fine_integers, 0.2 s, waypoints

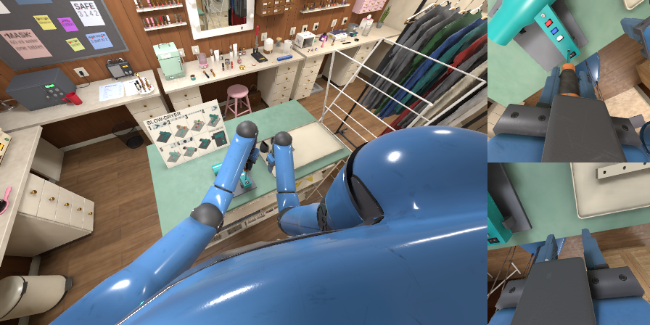R 440 -370 122, 0 0 -100, 0 -100 0, 42. L 461 -214 222, 0 0 -100, -74 -67 0, 30. Base. Camera 94 -30 860, 50 -23 -83, -42 -91 0
44035,-37016,12195,31403,16,12,4248,46078,-21367,22198,-28722,12707,-34,2987,0,0,0

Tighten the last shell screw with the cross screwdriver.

44069,-37027,12180,31405,16,6,4248,45961,-21431,22065,-24924,19123,26,35,2,-2,-2
